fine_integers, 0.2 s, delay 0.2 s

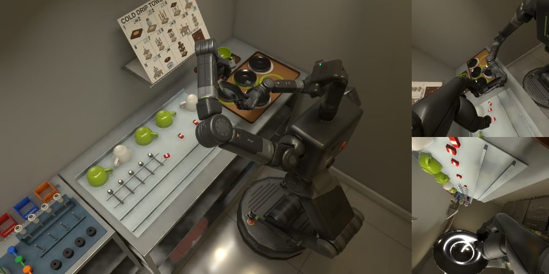R 414 70 227, 10 76 64, -24 64 -73, 0, tips 17 40 124, 23 54 126, 6 52 126, -12 48 121, -28 49 110. L 429 179 411, -2 12 -99, -20 97 12, 51, tips 15 -14 124, 24 -80 125, 6 -80 125, -10 -40 66, -22 -39 60. Base. Camera -204 837 1284, 43 -39 -81, -67 -74 0
41364,6999,22715,-8562,1997,1809,0,1721,3964,12355,2282,5392,12574,628,5206,12560,-1185,4753,12099,-2806,4886,10959,42883,17910,41112,3238,-31088,-1871,5148,1500,-1368,12432,2382,-8006,12517,629,-8028,12539,-964,-4002,6576,-2154,-3907,5979,0,0,0

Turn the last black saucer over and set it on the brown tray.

42845,-1325,20911,-10905,148,955,0,1721,6989,10838,1892,3322,11567,481,4183,12016,-1145,4527,11988,-2797,4883,10959,42824,17874,41116,3236,-31084,-1871,5152,1534,-1410,12428,2335,-8082,12585,633,-8021,12543,-966,-4003,6527,-2139,-3908,5983,-12,-2,0
